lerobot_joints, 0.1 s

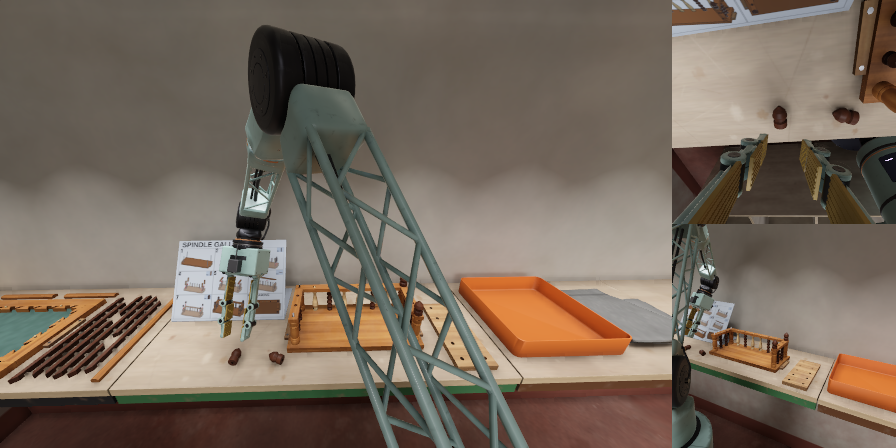R joints -14 34 99 21 68 36, 653 267 964, -39 25 -89, -55 -83 1, 52. Torso joints 11. Base. Head -21 20. Camera 67 176 1482, 88 -34 -34, -36 -93 0
{"j1.pos": -13.6, "j2.pos": 34.2, "j3.pos": 98.7, "j4.pos": 21.1, "j5.pos": 68.4, "j6.pos": 35.8, "grip.pos": 29, "t1.pos": 10.9, "forward.pos": 0.0, "left.pos": 0.0, "turn_left.pos": 0.0, "pan.pos": -21.0, "tilt.pos": 20.0}

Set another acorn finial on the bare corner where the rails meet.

{"j1.pos": -14.9, "j2.pos": 37.8, "j3.pos": 96.7, "j4.pos": 20.2, "j5.pos": 69.5, "j6.pos": 29.8, "grip.pos": 29, "t1.pos": 10.9, "forward.pos": 0.0, "left.pos": -0.1, "turn_left.pos": 0.0, "pan.pos": -21.0, "tilt.pos": 20.0}
